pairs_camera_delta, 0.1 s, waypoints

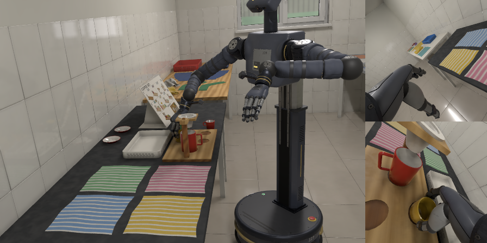R -7 67 1906, 9 95 31, -67 28 -68, 61, tips 14 9 124, 24 85 125, 6 85 125, -10 43 56, -22 42 51. L 266 -15 1352, -6 99 10, 53 -5 84, 96, tips 15 12 123, 21 -104 125, 4 -106 126, -13 -106 122, -28 -104 102. Base. Camera 706, -8 -95 -31

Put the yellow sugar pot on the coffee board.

R: position x=+1 y=+7 z=+2 rotation rx=-0.4 ry=-0.1 rz=-0.1 grip=-14 thumb thumb_x=+2 thumb_y=+18 thumb_z=-2 index index_x=+0 index_y=-8 index_z=-1 middle middle_x=+0 middle_y=-10 middle_z=-2 ring ring_x=+0 ring_y=+0 ring_z=+0 little little_x=+1 little_y=+0 little_z=+0 | L: position x=+0 y=+0 z=+0 rotation rx=+0.0 ry=+0.0 rz=+0.1 grip=-1 thumb thumb_x=+0 thumb_y=+0 thumb_z=+0 index index_x=+0 index_y=-2 index_z=+0 middle middle_x=+0 middle_y=+0 middle_z=+0 ring ring_x=+0 ring_y=+1 ring_z=+0 little little_x=+0 little_y=-1 little_z=-1 | base forward=+0 left=+0 turn_left=+0.0
